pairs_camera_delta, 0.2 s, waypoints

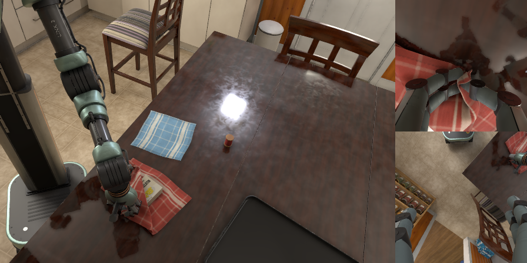R -464 33 391, -11 66 75, 93 -19 30, 126, tips 0 -75 146, 12 74 147, -12 74 147. L -222 244 937, -6 60 80, -98 -17 6, 0, tips 0 6 141, 12 -6 144, -12 -5 143. Camera 1812, 11 -66 -75

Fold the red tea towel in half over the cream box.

R: position x=+0 y=+0 z=+0 | L: position x=+2 y=-4 z=-3 rotation rx=-0.5 ry=-1.0 rz=-1.2 thumb thumb_x=+0 thumb_y=-19 thumb_z=-11 index index_x=+0 index_y=+16 index_z=-7 middle middle_x=+0 middle_y=+16 middle_z=-7
